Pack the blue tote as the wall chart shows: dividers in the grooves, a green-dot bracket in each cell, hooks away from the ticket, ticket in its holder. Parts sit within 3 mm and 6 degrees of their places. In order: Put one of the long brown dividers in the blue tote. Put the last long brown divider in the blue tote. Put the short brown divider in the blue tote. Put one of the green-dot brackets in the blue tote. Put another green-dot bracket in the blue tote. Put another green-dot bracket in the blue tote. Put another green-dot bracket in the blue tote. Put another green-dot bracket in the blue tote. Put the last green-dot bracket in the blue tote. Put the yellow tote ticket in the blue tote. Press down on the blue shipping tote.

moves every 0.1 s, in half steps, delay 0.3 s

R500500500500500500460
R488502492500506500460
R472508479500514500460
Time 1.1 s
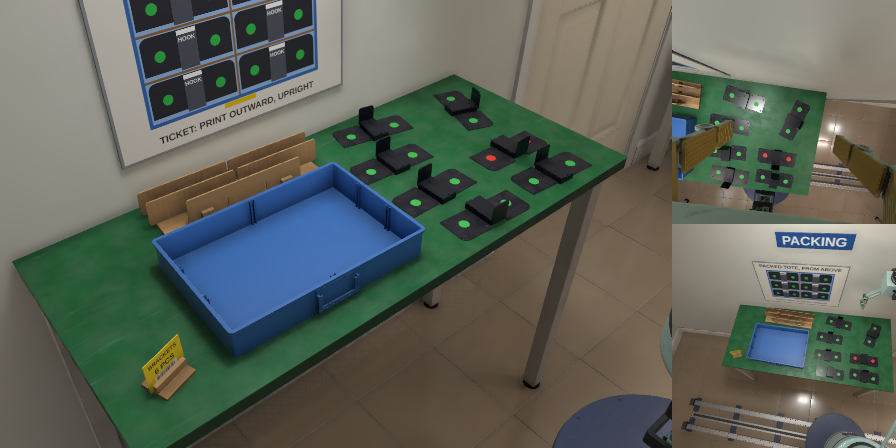C539 R559618582500600500578500563176e611460507

R448516462500524500460
R428522447500532500460
R415524438500538500460
R411526433500540500460
R413528435500540500460
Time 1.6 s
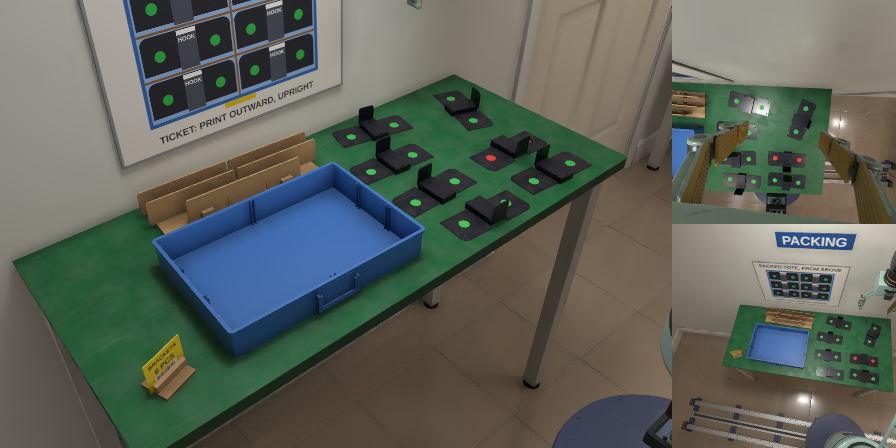C539 R549621576500600500587500549119e605461505

R413528435500542503460
R411528433500542503460
R411528433498542504460
R410530434498540504473
R413532435500540503500
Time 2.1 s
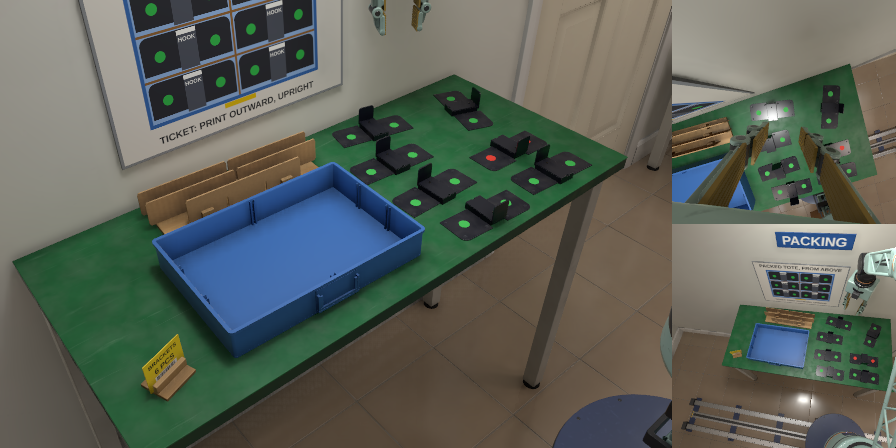C539 R526628559501600501599498513047e589465498

R411532433500540503500
R411534433498542504500
R413534435498542504500
R413534435498540504500
R413536435500540503500
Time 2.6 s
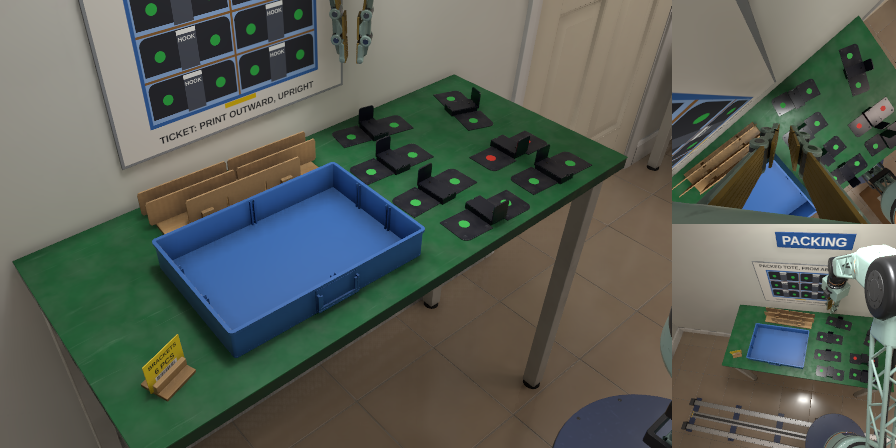C539 R502636542502600501597499476020e573473491

R414538436500540503500
R412542437501540504500
R412544437499540506500
R417548436499538506500
R421554441498538504500
